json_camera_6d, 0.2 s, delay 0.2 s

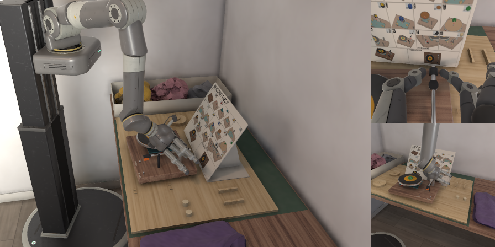R -4 109 1481, 71 46 54, 28 52 -81, 31, tips 0 -28 176, 30 123 158, 0 26 178, -30 124 158. Base. Camera 959, 3 -86 -50
{"arm": {"position": [-0.004, 0.109, 1.481], "rotation": [0.651, -0.720, -0.242, 0.277, 0.522, -0.807], "gripper": 0.031, "thumb": [0.000, -0.028, 0.176], "index": [0.030, 0.123, 0.158], "middle": [0.000, 0.026, 0.178], "ring": [-0.030, 0.124, 0.158]}, "base": [0.000, 0.000, 0.000]}

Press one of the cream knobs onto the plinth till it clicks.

{"arm": {"position": [-0.003, 0.096, 1.473], "rotation": [0.651, -0.720, -0.242, 0.278, 0.522, -0.807], "gripper": 0.032, "thumb": [0.000, -0.029, 0.176], "index": [0.030, 0.124, 0.157], "middle": [0.000, 0.026, 0.178], "ring": [-0.030, 0.126, 0.156]}, "base": [0.000, 0.000, 0.000]}
